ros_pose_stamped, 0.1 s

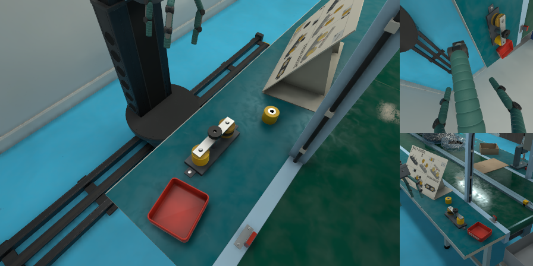R 334 -194 933, 14 -41 -90, 98 16 8, 128. Camera 742 -566 1299, -36 45 -82, 77 64 1
pose: {position: {x: 0.3338, y: -0.1935, z: 0.9327}, orientation: {x: 0.640, y: 0.735, z: -0.111, w: 0.194}}
gripper: {position: 0.1280}

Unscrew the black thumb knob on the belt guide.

pose: {position: {x: 0.3402, y: -0.1972, z: 0.9326}, orientation: {x: 0.666, y: 0.712, z: -0.106, w: 0.194}}
